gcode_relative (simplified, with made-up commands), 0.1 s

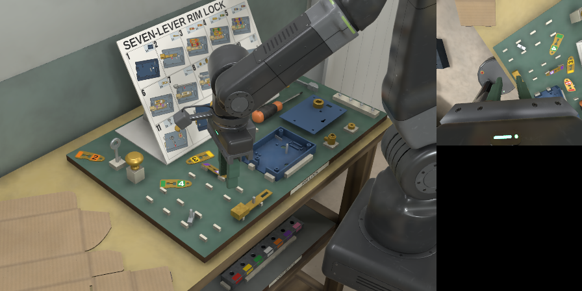R 368 161 987, -1 0 -100, 79 -62 -1, 30. Base. Camera -36 885 1694, 40 -68 -61, -85 -52 2

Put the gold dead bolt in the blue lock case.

G91 G1 X-2.2 Y-14.8 Z-17.9 A-0.2 B0.0 C5.1 S30.2
